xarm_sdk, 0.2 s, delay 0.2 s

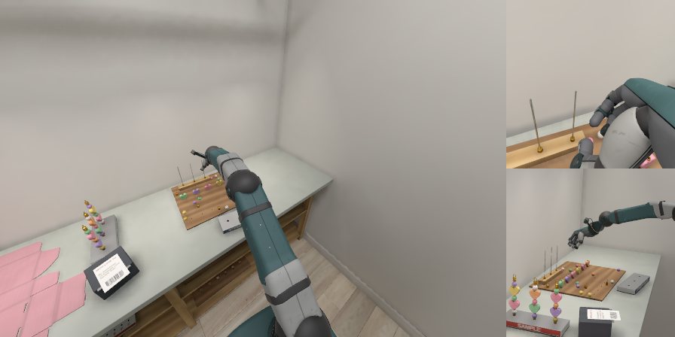R 868 45 165, 32 45 -84, 82 -58 0, 10, tips 18 29 106, 18 65 107, 6 43 74. Base. Camera 20 135 717, 74 -35 -57, -43 -90 0
arm.set_servo_cartesian([868.3, 45.2, 165.3, -179.9, -33.2, 54.6])
arm.set_gripper_position(88)
arm.move_thumb(17.5, 29.3, 106.2)
arm.move_index(17.8, 65.1, 107.4)
arm.move_middle(6.1, 43.4, 73.8)
base.move(0.0, 0.0, 0.0)

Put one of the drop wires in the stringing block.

arm.set_servo_cartesian([884.8, 42.0, 159.9, -179.7, -47.6, 45.8])
arm.set_gripper_position(89)
arm.move_thumb(17.5, 29.3, 105.7)
arm.move_index(17.7, 65.2, 107.5)
arm.move_middle(6.1, 43.3, 74.2)
